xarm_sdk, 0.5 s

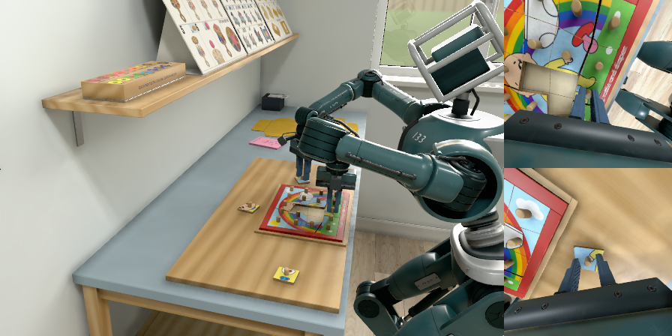R 443 -225 820, -1 1 -100, 71 -70 -1, 30. L 318 2 823, 0 -1 -100, -100 -6 0, 11. Base. Camera 262 1169 1409, 24 -90 -38, -96 -26 2
right.set_servo_cartesian([443.3, -225.5, 819.8, -179.4, -0.1, 45.6])
right.set_gripper_position(229)
left.set_servo_cartesian([318.2, 1.8, 823.4, -179.8, -0.4, -86.5])
left.set_gripper_position(82)
base.move(0.0, 0.0, 0.0)

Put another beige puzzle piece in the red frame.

right.set_servo_cartesian([443.3, -225.5, 819.9, -179.4, -0.1, 45.6])
right.set_gripper_position(0)
left.set_servo_cartesian([318.2, 1.8, 822.4, -179.8, -0.3, -86.5])
left.set_gripper_position(229)
base.move(-0.1, 0.0, 0.0)
